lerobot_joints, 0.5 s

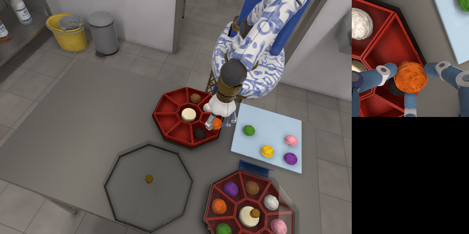R joints -26 25 -40 118 26 45 -61, 451 -42 77, 1 3 -100, 86 52 2, 43, tips 0 -29 147, 26 15 146, -26 15 146. Torso joints 534. Base. Camera 937 -99 757, -55 -11 -83, -30 95 7
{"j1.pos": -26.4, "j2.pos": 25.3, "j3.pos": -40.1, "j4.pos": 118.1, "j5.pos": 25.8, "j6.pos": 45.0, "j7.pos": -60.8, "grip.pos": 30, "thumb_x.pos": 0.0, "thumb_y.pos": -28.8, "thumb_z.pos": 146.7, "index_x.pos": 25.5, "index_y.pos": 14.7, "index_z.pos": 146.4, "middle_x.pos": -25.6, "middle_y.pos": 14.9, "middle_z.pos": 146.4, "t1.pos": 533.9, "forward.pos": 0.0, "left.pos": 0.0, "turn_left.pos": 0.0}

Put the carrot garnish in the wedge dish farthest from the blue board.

{"j1.pos": -7.0, "j2.pos": 28.1, "j3.pos": -40.2, "j4.pos": 114.4, "j5.pos": 27.9, "j6.pos": 48.8, "j7.pos": -78.7, "grip.pos": 19, "thumb_x.pos": 0.0, "thumb_y.pos": -24.0, "thumb_z.pos": 145.1, "index_x.pos": 18.1, "index_y.pos": 10.2, "index_z.pos": 143.9, "middle_x.pos": -18.6, "middle_y.pos": 10.4, "middle_z.pos": 144.0, "t1.pos": 534.2, "forward.pos": 0.0, "left.pos": 0.0, "turn_left.pos": 0.0}
